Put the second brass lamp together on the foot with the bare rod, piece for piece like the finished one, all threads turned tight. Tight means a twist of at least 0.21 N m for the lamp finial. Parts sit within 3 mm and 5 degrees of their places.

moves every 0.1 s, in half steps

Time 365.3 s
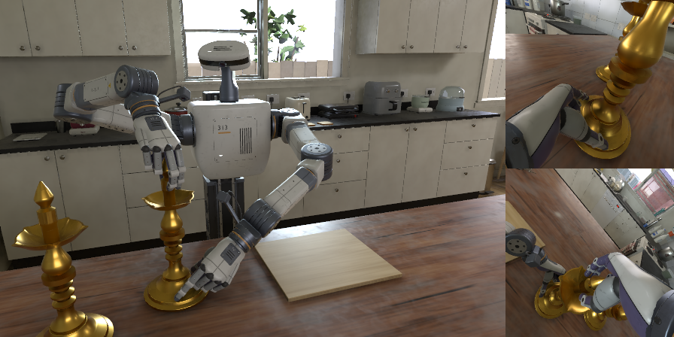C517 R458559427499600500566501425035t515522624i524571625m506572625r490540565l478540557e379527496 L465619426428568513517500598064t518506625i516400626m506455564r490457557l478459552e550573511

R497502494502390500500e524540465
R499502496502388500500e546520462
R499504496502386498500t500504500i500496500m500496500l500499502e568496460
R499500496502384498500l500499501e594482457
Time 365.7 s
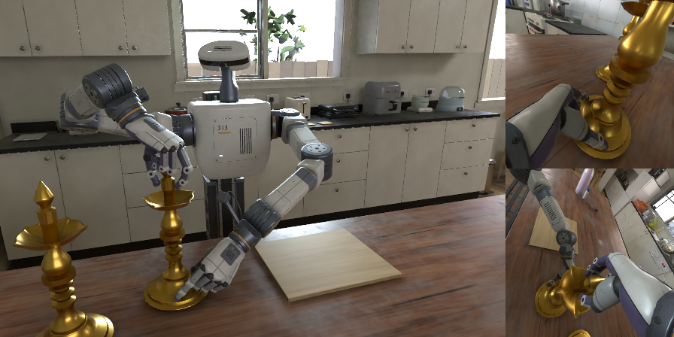C517 R457559427499600500600501491034t515522624i524570625m506571625r490540566l479539559e387531489 L465619426428568513517500598064t518506625i516400626m506455564r490457557l478459552e550573511

R499500496500394498500t500504500m500496500
R501502496500434498500t500503500i500496500m500496500
R500504498t500500501m500496500
Rt501500500i500499500m500499500
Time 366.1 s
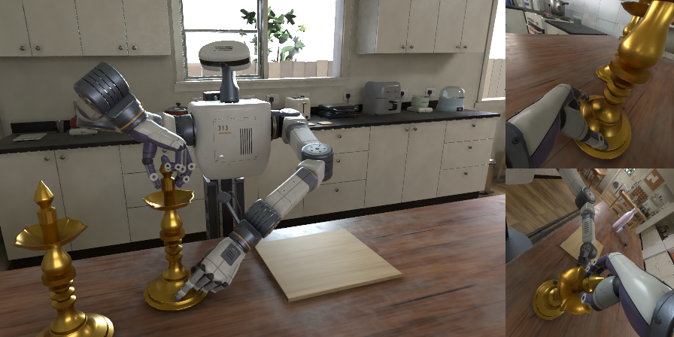C517 R458559427501600500592500539026t515525624i524565625m506566625r490540566l479539559e401530483 L465619426428568513518500598064t518506625i516400626m506455564r490457557l478459552e550573510

Rt501511497i499497499m500497498r500500499l500500499
Rt503526492i498491497m500491496r500500497l501500498
Rt504538484i498484494m499484493l501500497
R502500498500506502500t505537483i498483494r500500497
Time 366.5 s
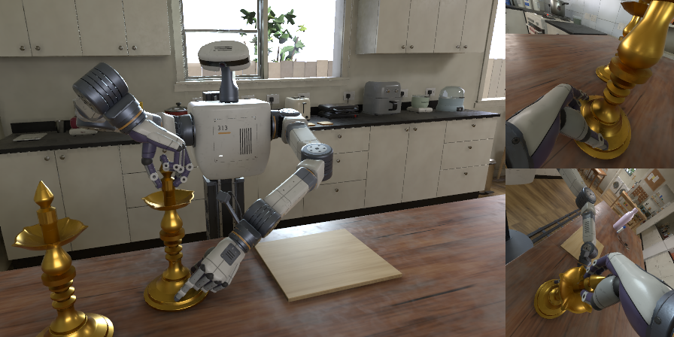C517 R457559427500600500592500538019t515529624i523564624m506563623r490540564l479539557e401530483 L465619426428568513517500598064t518506625i516400626m506455564r490457557l478459552e550573510

R502500498500544502500t505537482i497481493m500484493r500500497l501500497
R502500498500586500500t505535484i497482494m500485494r500500497
R500500500500614498500t504532487i498484495m500487495r500500497l500501498
R500500500500618498500t503527490i498487496m500489496r500500497l500500498
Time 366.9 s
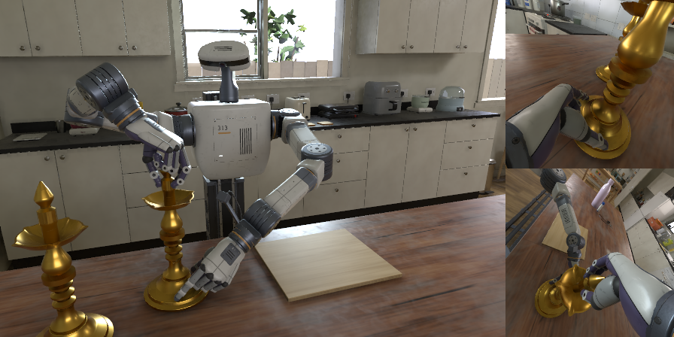C517 R457559427499600500600501492018t515530624i524563625m505562624r491540560l479539554e388527490 L465619426428568512517500598064t518506625i516400626m506455564r490457557l478459552e550574510

R502502498500614500500t503522493i498490497m500492497l500500498
R504502499498606500500t502515495i499493498m500495498r500501497l500501498
R502502498498604498500t502511497i499495499m500497499
R502502498498604498500t502509498i499496499m500498500
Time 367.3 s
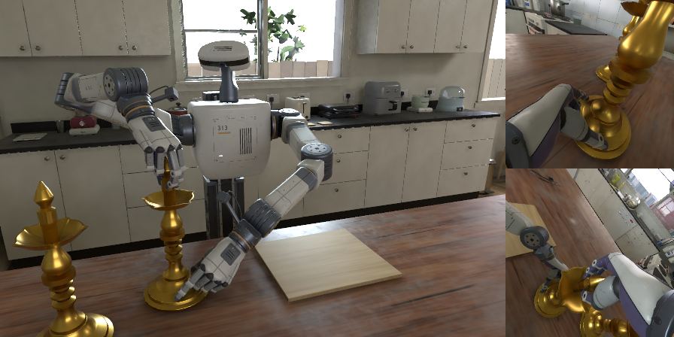C517 R457559427499600500568501427020t514528624i524563625m506563624r491540557l479540552e381518500 L465619426428568513517500598064t518506625i516400626m506455564r490457557l478459552e550574511

R502502498500606500500t503511498i499495499m500496499r499501499l500501499
R502502498500610500500t504514496i499494498m500495498e562426516
R502502498498614500500t504515496m500494498r499502499l500501499e567458488
R501502496498616500500t504514496e568496460
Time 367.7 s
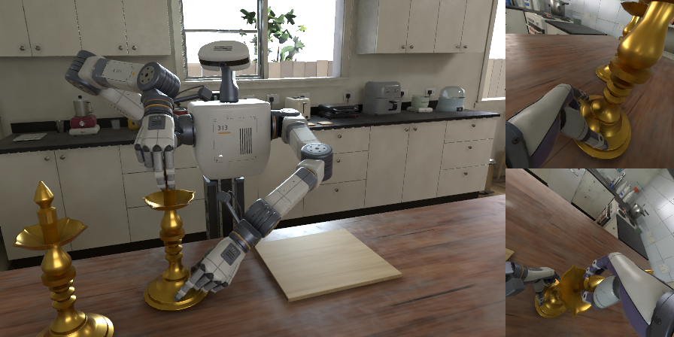C517 R457559427500600501512501401020t513529624i524563625m506564625r490541556l478541551e391505503 L465619426428568513517500598064t518506625i516400626m506455564r490457557l478459552e550574510

R501502496498612500500t505515496i499493498e569520443
R501502496498596502500t505517495i499492498m500492497r500501500e566526448
R501502496500582502500e558542445
R501502496500570500500t504513497i499494499m500494498e544572438
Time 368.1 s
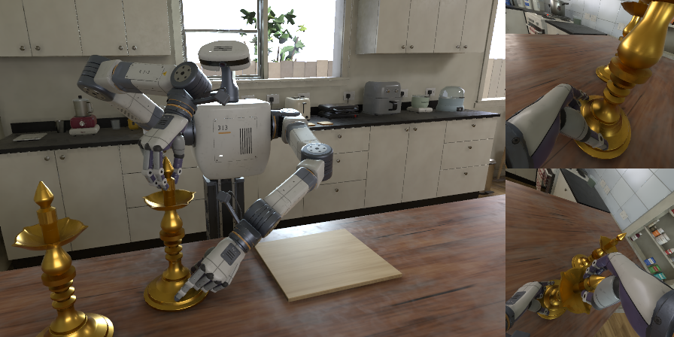C517 R457559427500600500445499416020t513529624i524563625m506564625r490543556l478542551e402510493 L465619426428568513517500598064t518506625i516400626m506455564r490457557l478459552e550574511

R499502496500550500500t501504499i499498499m500497499e529572446
R498502498500522500500t499498500i500502500m499500500r500499500
R498502498500470502500t500496500i500505500m499502500e475498508
R498502498502422500500t500494500i500506500m500504499e434490530
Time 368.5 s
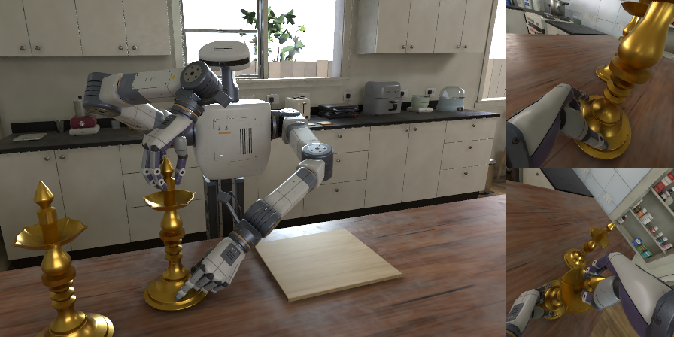C517 R458559427499600500430499429023t513528624i524565625m506567625r490542556l478542551e404519487 L465619426428568513518500598064t518506625i516400626m506455564r490457557l478459552e550573511

R496502499502396500500t501494500i500507500m500505499r500498503l500499503
R496502499500388500500m500504500r500499506e407518536
R497502496500386500500r500499505l501498506e415520537
R500502498500386498500l500499503e429518535
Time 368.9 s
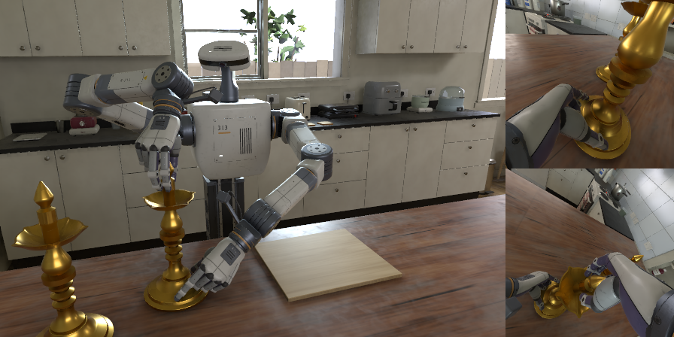C517 R458559427499600501495501400034t514522624i524571625m506571625r490541561l478540554e388520494 L465619426428568513517500598064t518506625i516400626m506455564r490457557l478459552e550573510

R500500498500390498500r500500502e446516528
R497500496500392498500t501504500i500496500m500496500r500500504l500499504
R497500494500394498500r500500504
R497502494502396498500t501501500i500499500m500499500l501500503
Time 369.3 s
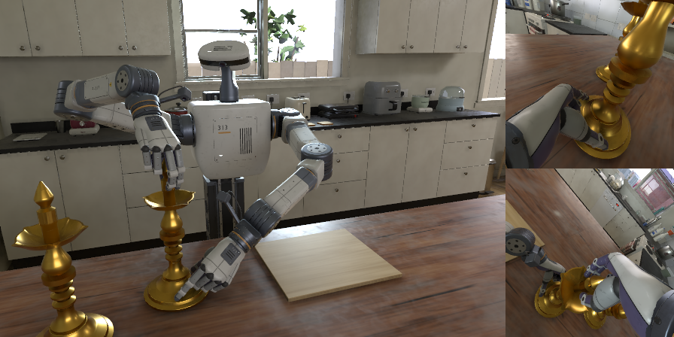C517 R458559427498600500565501424029t515525624i524569625m506569625r490540565l478539559e380525497 L465619426428568512517500598064t518506625i516400626m506455564r490457557l478459552e550573511

R499500494501426496500t501507499i499498500m500497499r500500501l501501500
R499500496499466496500t500500501i500499500m500499500
Rt500507499i500496499m500496499r500500499l500500499
R500502498500500500500t501518495i499492498m500492498r500500497l500500497
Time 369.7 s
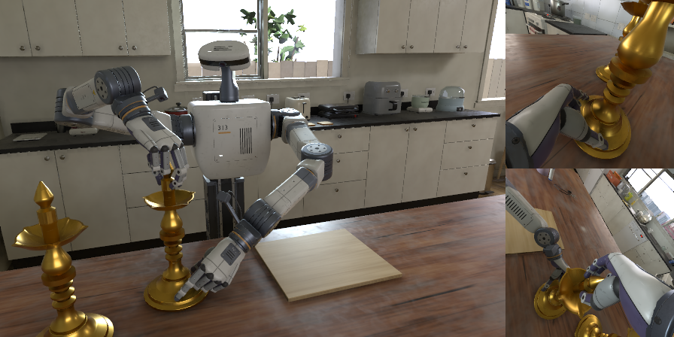C517 R458559427500600499586500449026t516526624i524567625m506567625r490540566l479539559e380529495 L465619426428568513517500598064t518506625i516400626m506455564r490457557l478459552e550573511

Rt503528489i498487496m500488495
Rt504536483i498485495m499485493r500500497
Rr500500497l501501498
Rt503536483i498483494m499483493l501501498
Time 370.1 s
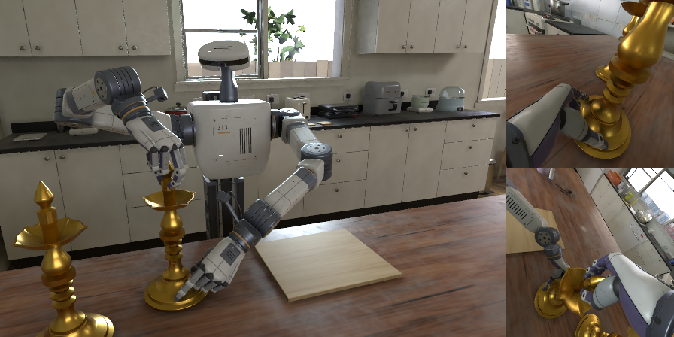C517 R457559428500600500586500449018t516530623i523563624m505564623r490540562l479540556e380529495 L465619426428568513517500598064t518506625i516400626m506455564r490457557l478459552e550573510

R501502494500520500500r500500497l501501498
R501502494500544500500l500500498
R501502494500562500500r500501497l500500498
R499502494500568500500
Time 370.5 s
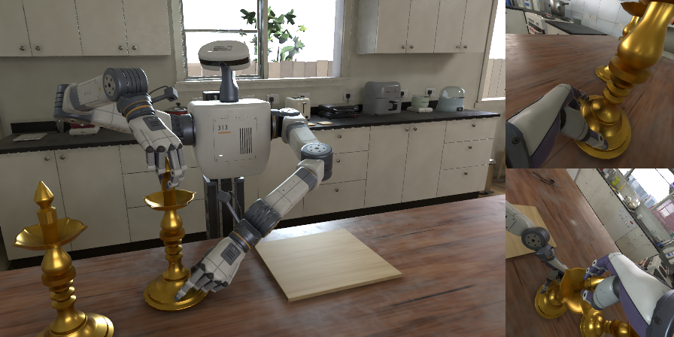C517 R458559428500600500571500430017t514530623i523561624m504563624r490540559l479540553e379526497 L465619426428568512517500598063t518506625i516400626m506455564r490457557l478459552e550573511

R499502492500568500500t506537483i498485495m501482492r500501498l500501498
R499502492500568500500
R497502494500568500500
R497502494500568500500t508535484i497488495m499482492r499501499
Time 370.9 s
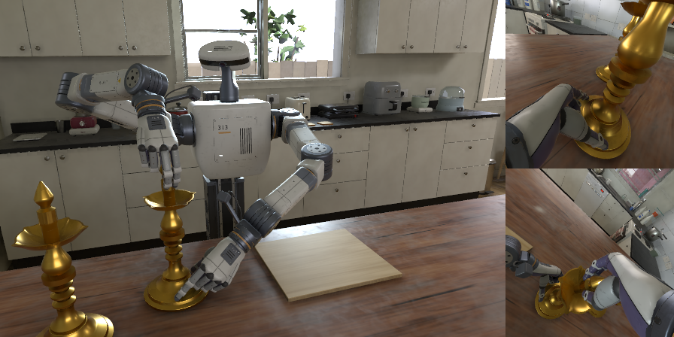C517 R458559428500600500534500406017t511530623i524560624m507564625r490541557l478541551e382518499 L465619426428568513517500598063t518506625i516400626m506455564r490457557l478459552e550574511

R497502494500548500500t510533485i497489495m499483492
R497502494500524502500t511532486i498490496
R495502495i498490496r500501499
hold
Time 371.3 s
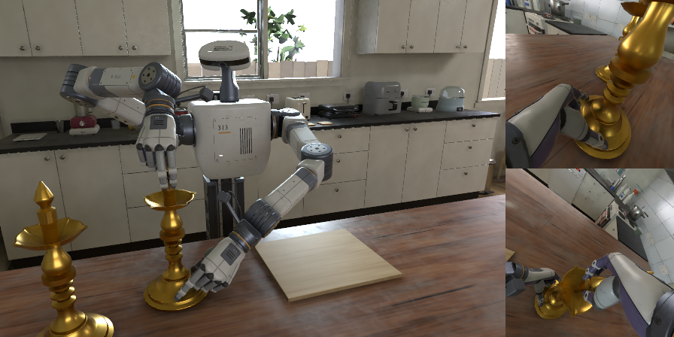C517 R458559427500600500513500401017t511530623i524560624m508565625r490542556l478541551e386514499 L465619426428568513517500598063t518506625i516400626m506455564r490457557l478459552e550573511

Rt512532486
R495502495500510500500
R495502495500532500500
R495502497500544500500
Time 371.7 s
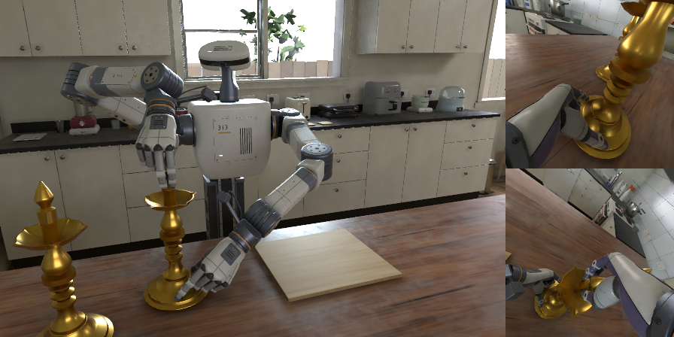C517 R458559427500600500505500400017t512530623i524560624m508565625r490543556l478541551e387513499 L465619426428568513517500598063t518506625i516400626m506455564r490457557l478459552e550573511

R495502497500534500500t512533486i498489496
Rt512533485m498481491
hold
hold
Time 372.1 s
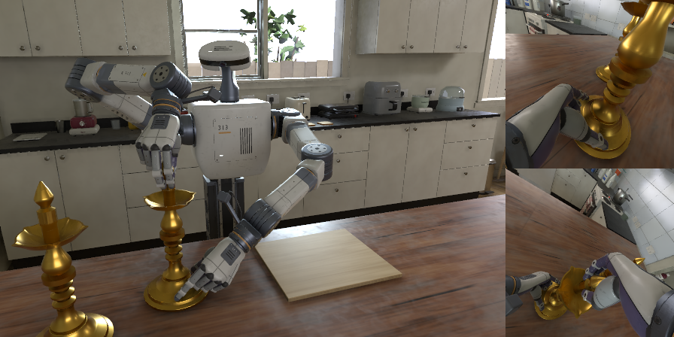C517 R458559427500600499490499400017t513530623i524560624m508565625r490543556l478541551e390510499 L465619426428568513517500598064t518506625i516400626m506455564r490457557l478459552e550573511

R497502496502520500500e515498493
R497502496502536500500t512533485
R497502496502532500500
R495502497
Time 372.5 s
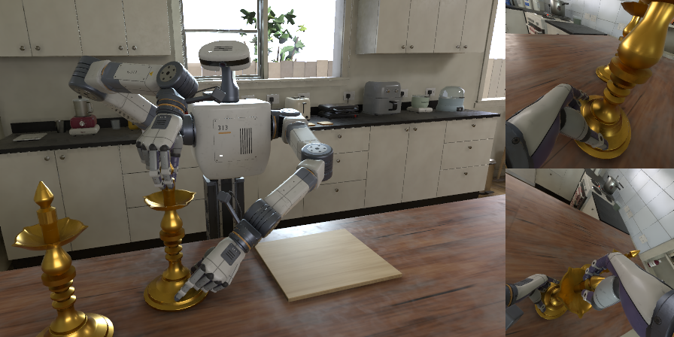C517 R458559427500600500475500403017t513530623i524560624m508565625r490543556l478541551e394509498 L465619426428568513518500598063t518506625i516400626m506455564r490457557l478459552e550573510

hold
R495502497500502500500t513533485
hold
hold
